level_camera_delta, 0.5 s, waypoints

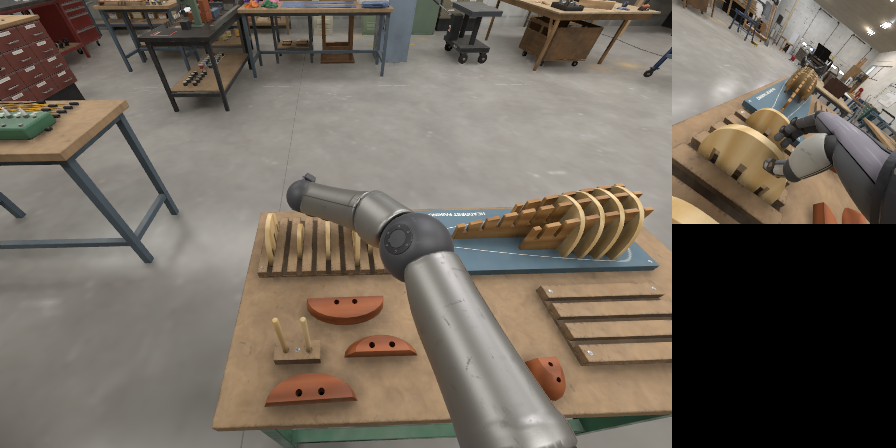R 56 515 505, 18 94 30, 98 -20 3, 26, tips 13 20 105, 20 58 105, 6 59 105, -8 34 55. Base. Camera 648, 0 72 69, 100 0 0

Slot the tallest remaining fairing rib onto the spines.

R500513500500500500498t500502500i500498500m500498500r500500500 B500500500
